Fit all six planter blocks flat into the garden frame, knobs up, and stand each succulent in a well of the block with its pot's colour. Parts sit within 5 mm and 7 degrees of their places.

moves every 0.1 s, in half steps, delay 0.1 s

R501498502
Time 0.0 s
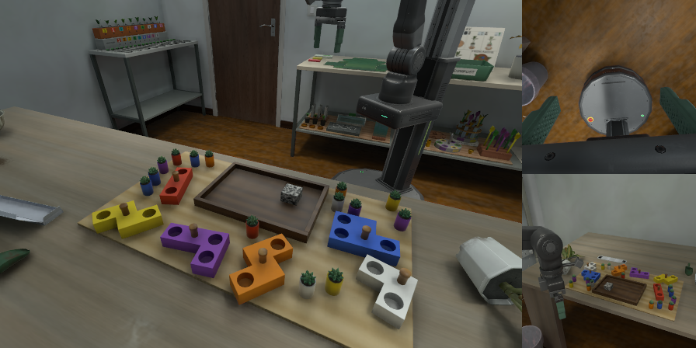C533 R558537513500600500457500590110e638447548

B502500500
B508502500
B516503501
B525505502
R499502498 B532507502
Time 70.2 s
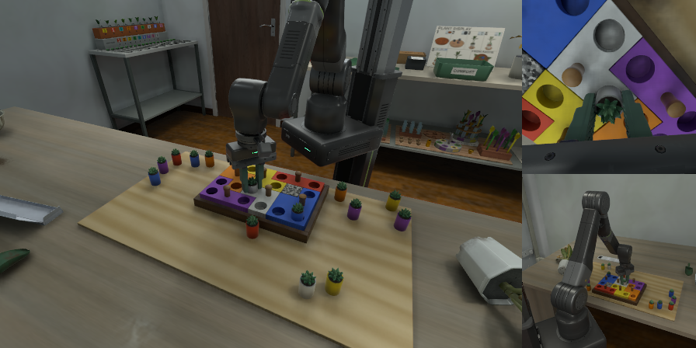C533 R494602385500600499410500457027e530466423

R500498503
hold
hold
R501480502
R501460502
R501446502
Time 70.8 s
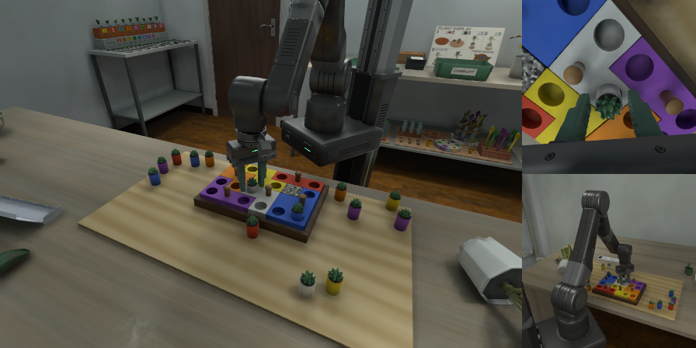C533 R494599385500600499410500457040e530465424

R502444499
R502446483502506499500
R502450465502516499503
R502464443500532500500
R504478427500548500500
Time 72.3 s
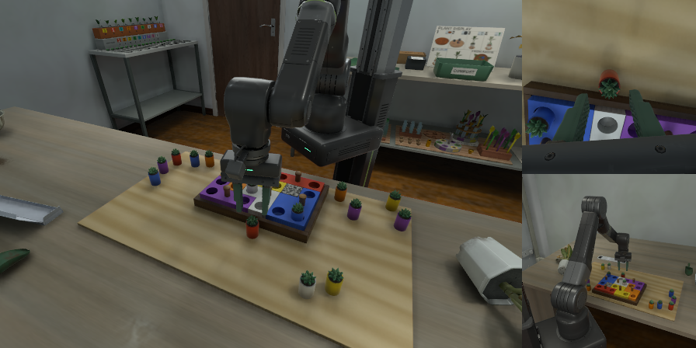C533 R495594355500600500401500517043e533473412

R501502502
R501512502
R500524503
R500532503
R501534502
R501534502
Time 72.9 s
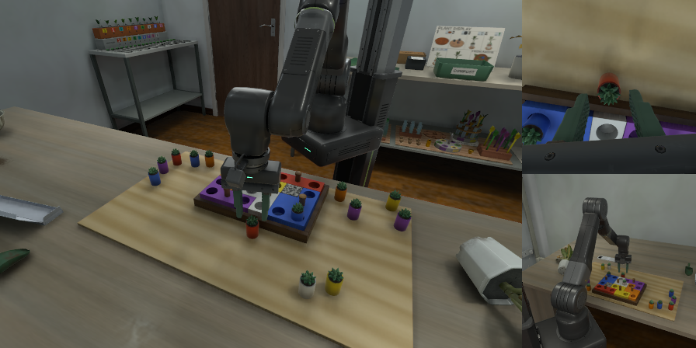C533 R495600355500600500401500517043e532476409

R500530503
R500522503
R501516502
R501508502
hold
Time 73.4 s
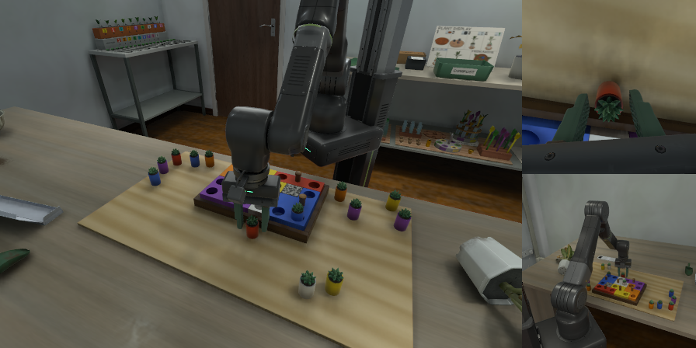C533 R495607355500600500401500517043e531480406

hold
R501496502500500500483
hold
hold
R500498503
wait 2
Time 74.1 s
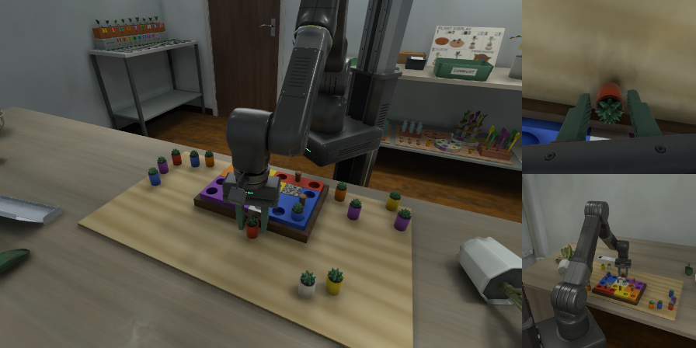C533 R495607355500600500401500517028e531479406

R501498502500500500497
hold
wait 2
R500482503
R504462505
R508448509500498500500
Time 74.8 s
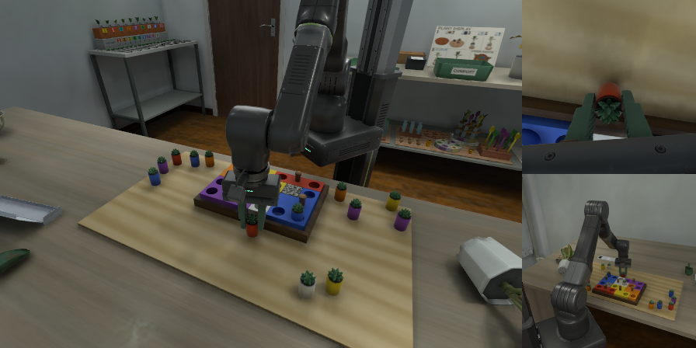C533 R495605355500600500401500517027e531479407

R517442517
R530438530500494500500
R546436543500490500500
R560444557500486500500
R573458566500482500500
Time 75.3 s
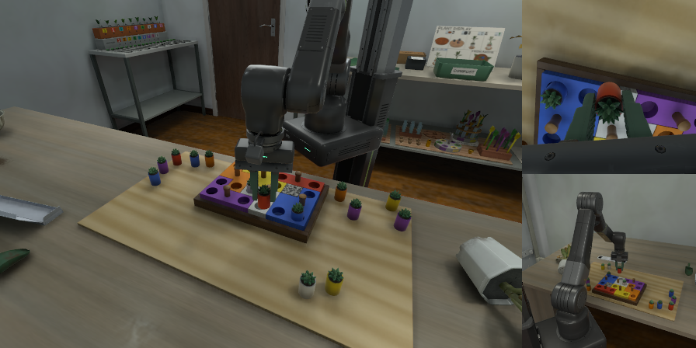C533 R503589362500600500401500511027e537467418

R578476573500478500500
R580490574502476499500
R580504574502476499500
R578516573500478500500
R569526565500484500500
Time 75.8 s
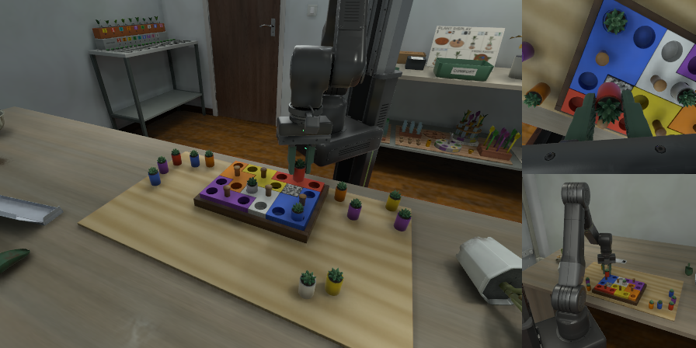C533 R524586382500600500401500490027e549456433

R556532552502488499500
R535534533
R518530519499496498500
R506518508
R500504503500500500500
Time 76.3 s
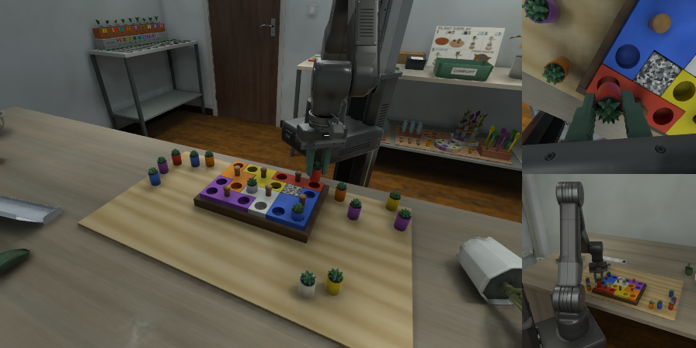C533 R535594392500600500402500481027e554455434

R498498501
hold
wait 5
R498510501
R498522501
R500526503
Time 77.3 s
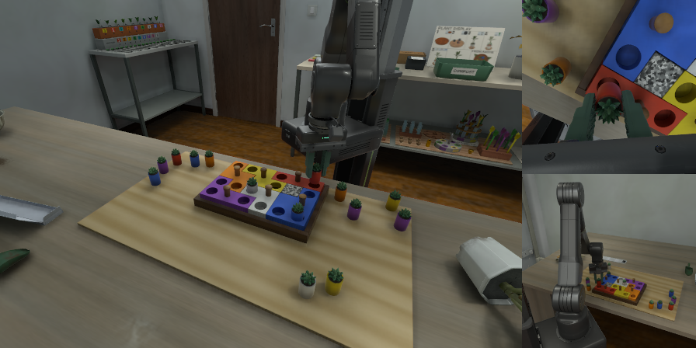C533 R535597392500600500402500482027e554457431

R500524503
R500522503
R500518500499500498513
R501510502
R500502503500500500500
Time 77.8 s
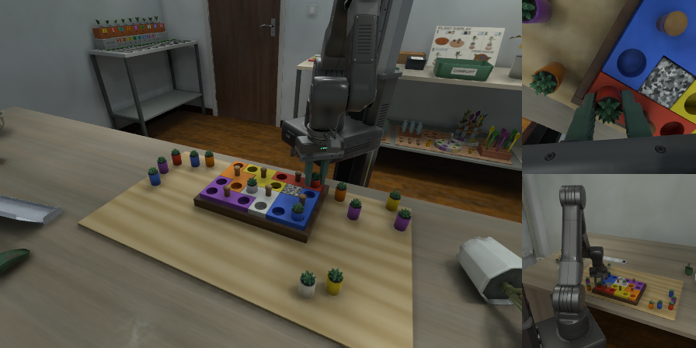C533 R535602391500600500402500482031e554459426

hold
hold
hold
R498484501
R498466501
R500452503
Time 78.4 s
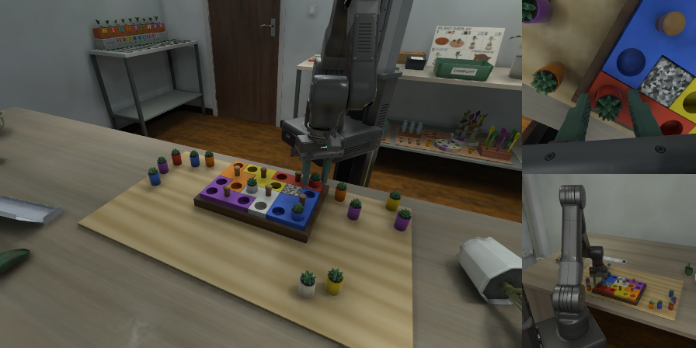C533 R535599392500600500402500481040e554458429

R501448502
R508448494
R517452483500500500503
R536460465
R555470447
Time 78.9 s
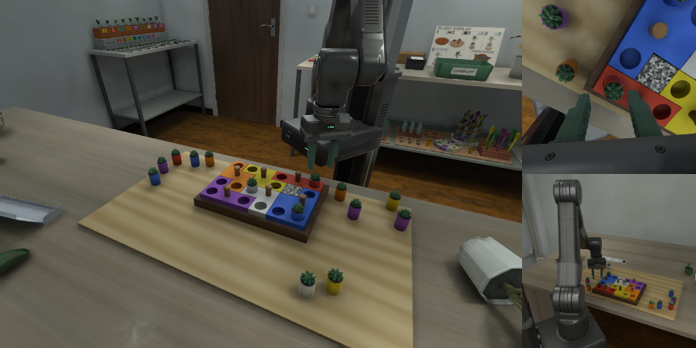C533 R539586387500600500402500482043e557453440

R569490435
R570512434
R556532446
R539542460
R521540478
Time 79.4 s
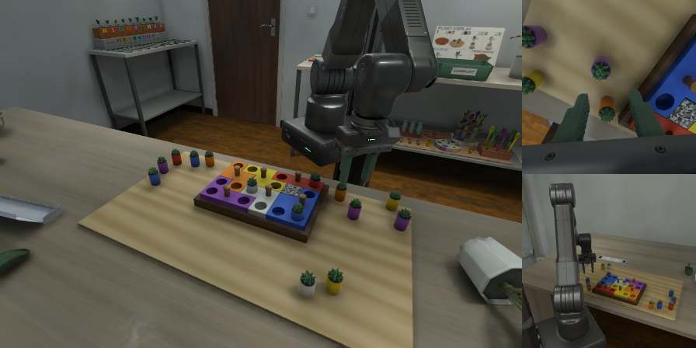C533 R554589373500600501402500481043e563457431

R509530492
R503516500
hold
hold
hold
R498512501
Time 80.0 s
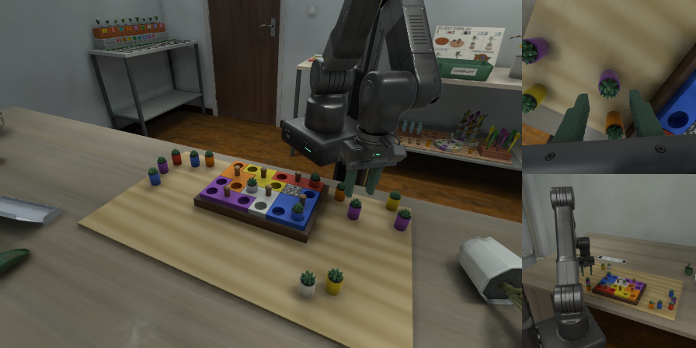C533 R556594371500600500402500482043e566461425

R498526501
R500536500
R500536503
R500534503
R500530503
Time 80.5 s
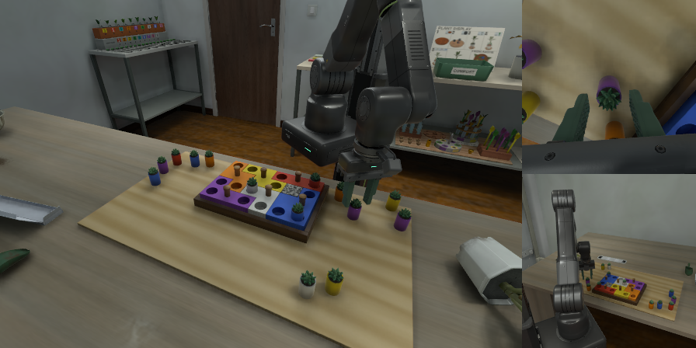C533 R556602371500600500402500482043e566464419

R498524501
R500516500
R500508500
hold
hold
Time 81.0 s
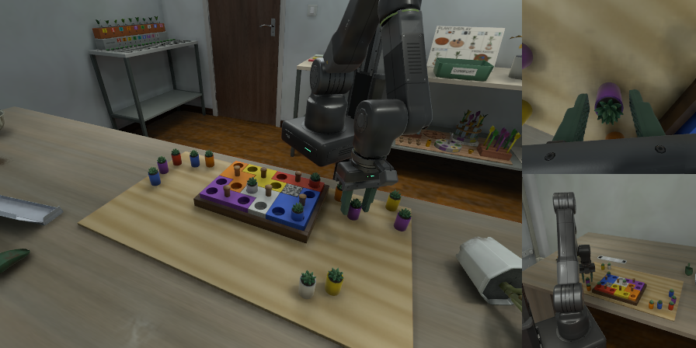C533 R556607371500600500402500482043e567468415

R500498503500500500483
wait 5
R498500501500500500497
hold
hold
R498482501498500501496
R494462502498500501508
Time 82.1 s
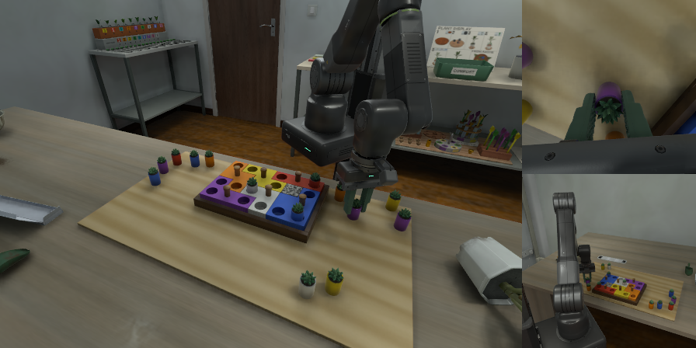C533 R556607371500600500402500482027e567467416

R485448507
R472442510
R449438517
R425438523
R406446528
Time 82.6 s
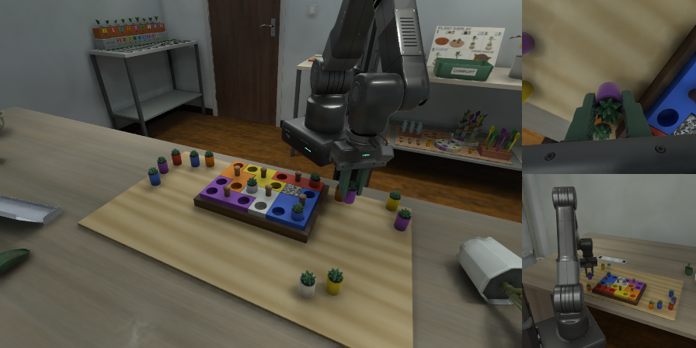C533 R548592373500600499402500481027e560458429

R396458532
R390472534
R389484535
R386492535
R386498535
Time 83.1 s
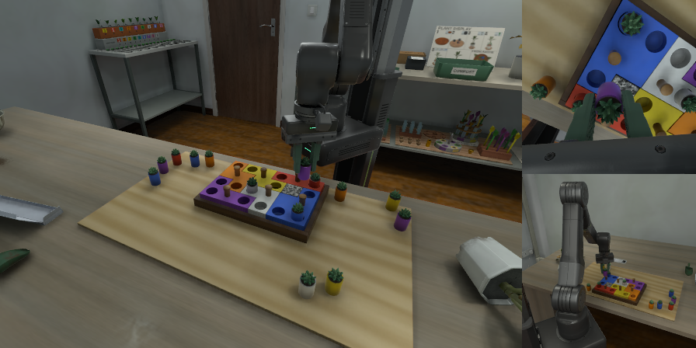C533 R519584382500600500402500481027e546455436

R384504536
R384508536
R386514535
R390522534
R403530531
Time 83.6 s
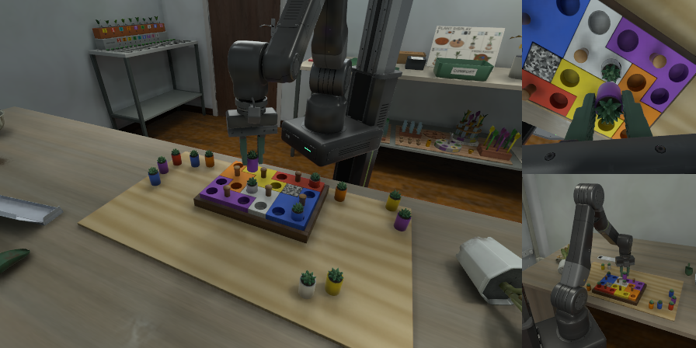C533 R488586391500600500402500482027e530459435

R420534525501500502500
R447534515
R474530509500500500500
R493516504
R498504501
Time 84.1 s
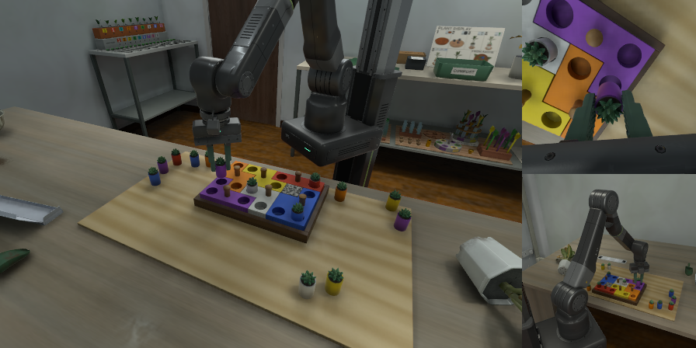C533 R472594395501600500402501482027e520465431

hold
hold
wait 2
R503498503
hold
hold
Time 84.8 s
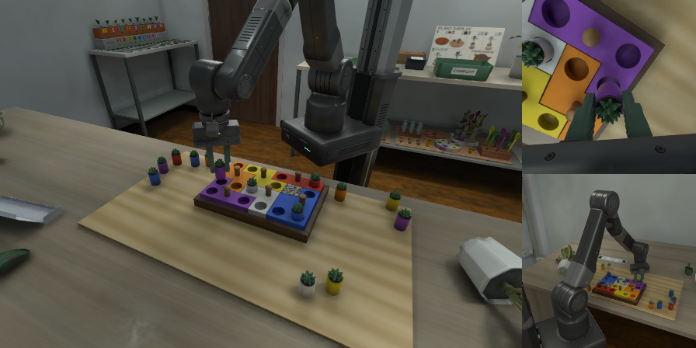C533 R472594395500600500402500482027e520465431

hold
R501510502
R503520503
R503524503
R501524502
R501522502
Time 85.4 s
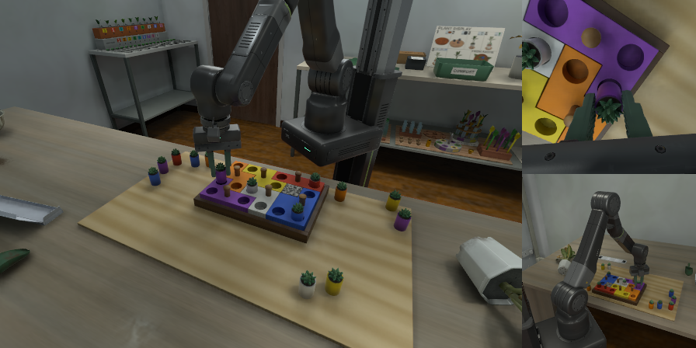C533 R473599395500600500402500482027e518467428

R501518502500500500513
hold
hold
hold
hold
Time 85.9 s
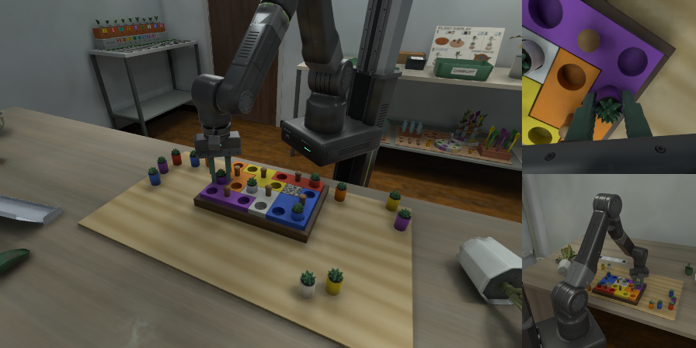C533 R473602395500600500402500482040e517468427

hold
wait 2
R501480502
R501460502
R501446502
R498442504
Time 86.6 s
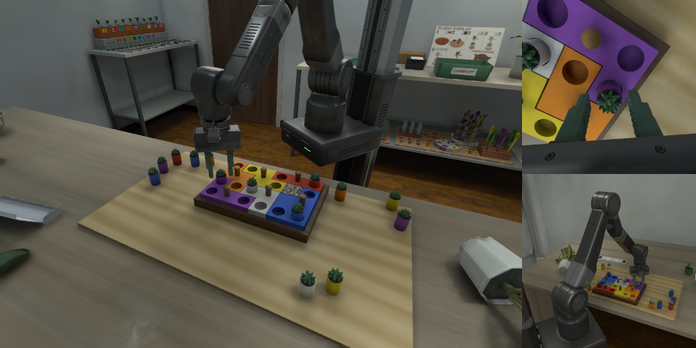C533 R473595396500600500402500482040e520465431

R484442506
R461444509500500500503
R430452516
R404460522
R388476525
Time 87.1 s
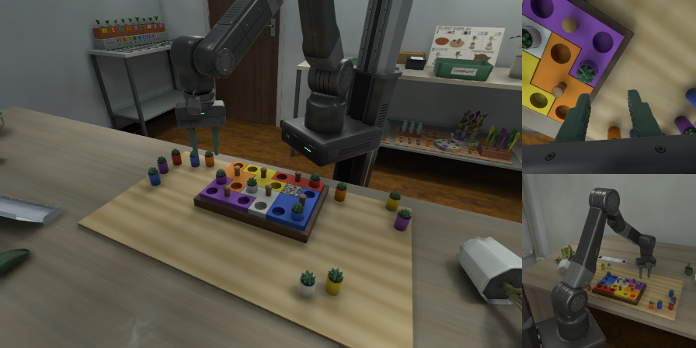C533 R458581399501600500402501482043e517463437

R384492526
R384512526
R388528525
R409544521
R435552515
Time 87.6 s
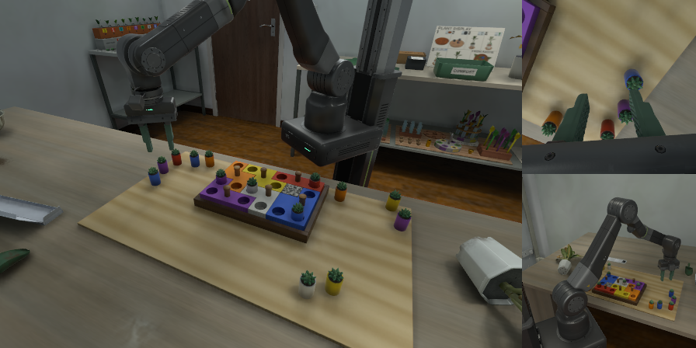C533 R428586405501600500402501481043e498475436

R462548508
R484538503
R497520503
hold
hold
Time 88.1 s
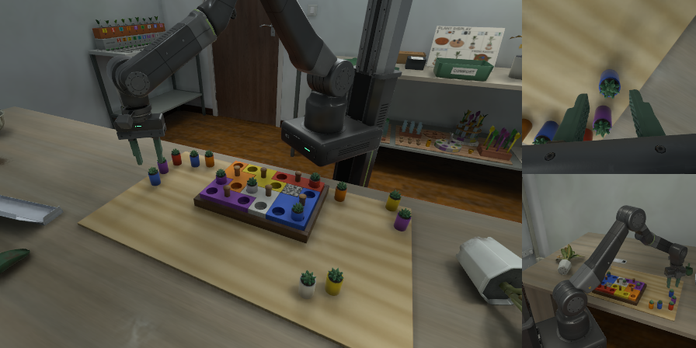C533 R423594406501600500402501481043e492481434

hold
R500512500
R500526500
R501534502
R501534502498500501500
R503534500
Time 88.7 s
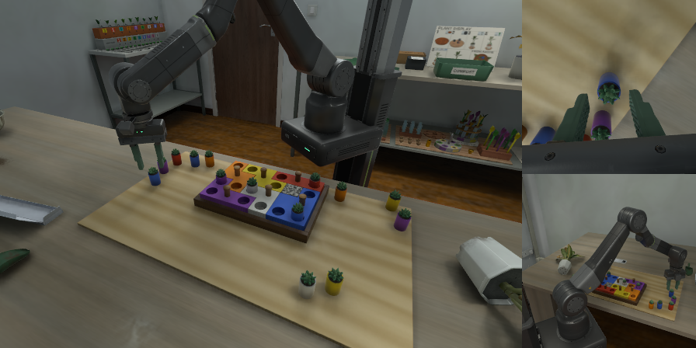C533 R423599406500600500402501481043e490483433

R503530500
R501522502
R501516502
R501508502
hold
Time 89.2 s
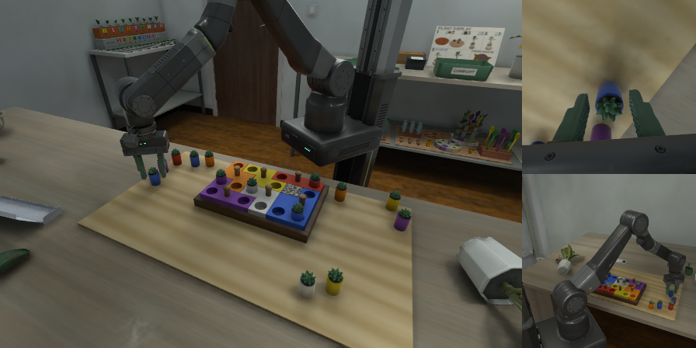C533 R423607406500600500402500481043e488487432

hold
R500498500500500500483
hold
hold
hold
hold
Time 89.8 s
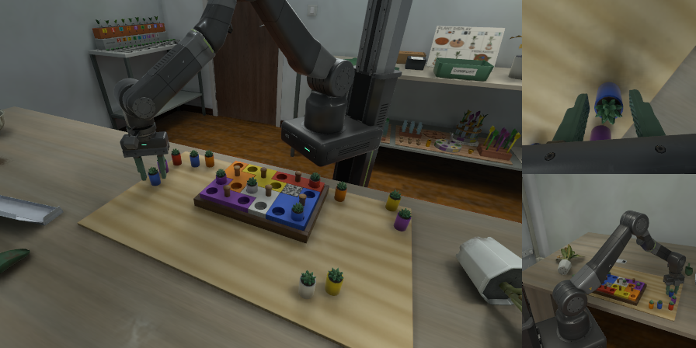C533 R423607406500600500402500481029e487487431

R501498502500500500497
hold
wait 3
R503478500
R507458499
R518444493
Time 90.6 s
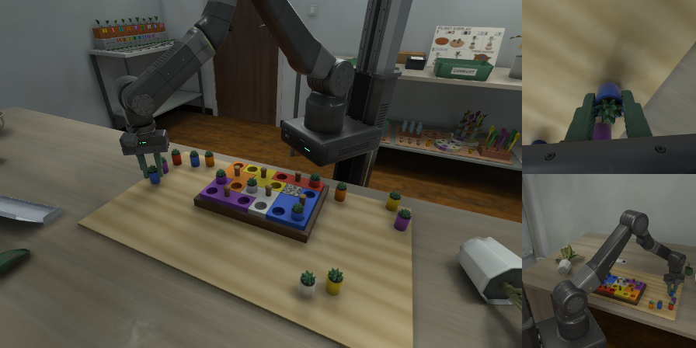C533 R423604406500600500402500481027e488486432

R535440486
R561436473500498500500
R583438462500496500500
R599450454500494500500
R607464450500494500500
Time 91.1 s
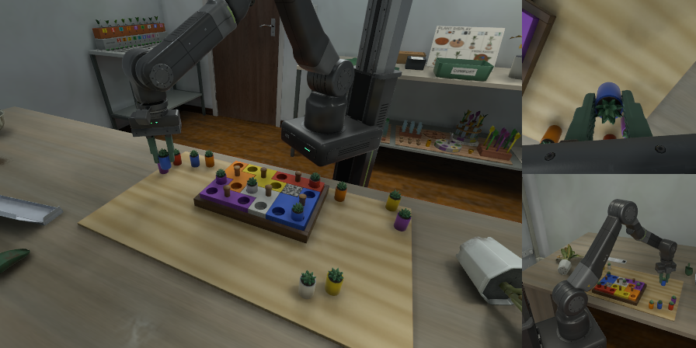C533 R441587397500600500402500479027e505472433

R611478449500492500500
R614488450500492500500
R616494448499492498500
R613498448499492498500
R613502448502492499500
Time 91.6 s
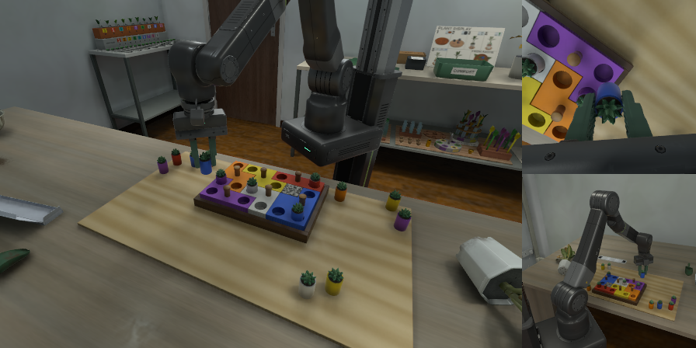C533 R468584384499600500404499473027e520465431

R614504450502492499500
R614508450499494498500
R610516451499494498500
R601524455499494498500
R586530463
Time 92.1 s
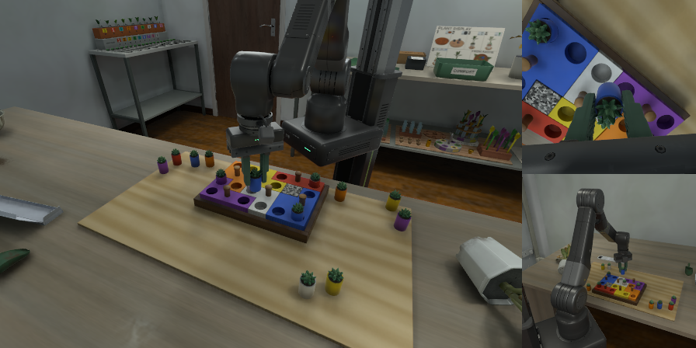C533 R499587370500600500406500466027e535463425

R558530476499498498500
R531528487
R512518495
R503504500
hold
